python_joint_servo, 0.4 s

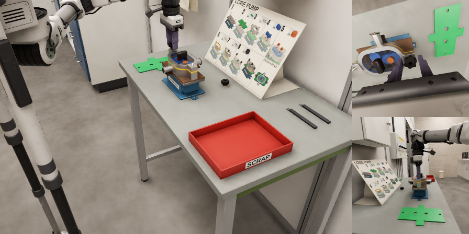R joints -39 96 79 100 82 99 136, 734 -100 153, 0 0 -100, 31 95 0, 40. Torso joints 607. Camera -76 -941 633, 56 58 -58, 70 -71 -3
arm.servo_j([-0.682, 1.682, 1.385, 1.749, 1.423, 1.730, 2.372])
arm.gripper.move(0.040)
torso.move(0.607)

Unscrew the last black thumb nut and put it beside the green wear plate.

arm.servo_j([-0.682, 1.680, 1.384, 1.748, 1.425, 1.732, 2.415])
arm.gripper.move(0.000)
